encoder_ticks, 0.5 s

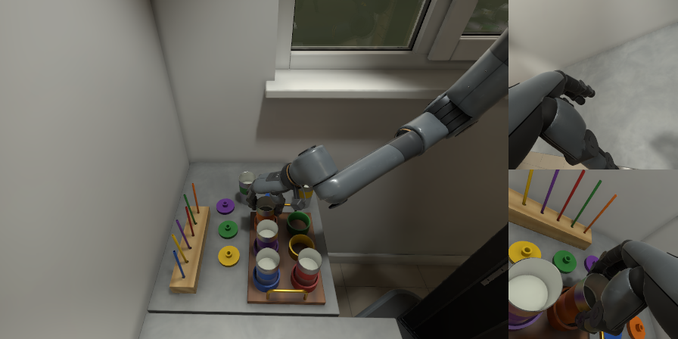R joints -17 20 -2 97 -16 -62 66, 414 -463 114, -2 -3 -100, 57 -82 1, 47, tips 16 14 124, 26 77 125, 6 77 125, -14 43 56. L joints -6 11 -40 130 -18 -89 36, 429 85 303, 0 0 -100, -100 0 0, 96, tips 17 13 122, 29 -106 123, 6 -107 125, -18 -107 121. Torso joints 886. Base. Camera 661 -81 686, -35 -64 -69, -87 49 -1
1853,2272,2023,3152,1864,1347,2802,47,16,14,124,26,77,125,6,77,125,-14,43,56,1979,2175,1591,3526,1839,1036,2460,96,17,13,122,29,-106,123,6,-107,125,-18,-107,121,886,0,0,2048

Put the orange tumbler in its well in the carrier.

1852,2273,2024,3155,1866,1344,2800,49,17,13,124,26,78,125,6,78,125,-13,43,56,1979,2175,1590,3526,1839,1036,2460,96,17,13,122,29,-106,123,6,-107,125,-18,-107,121,886,0,0,2048
